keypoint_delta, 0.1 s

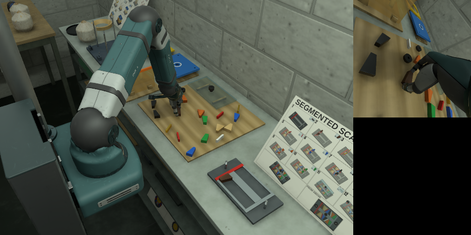R -9 910 1113, 11 99 -3, 22 0 98, 23, tips 15 20 124, 15 73 126, 6 44 68. Base. Camera 939, -1 65 76, 100 2 0

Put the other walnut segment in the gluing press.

R500500500503500515497500485t500508499i501492499m500500497 B500500500
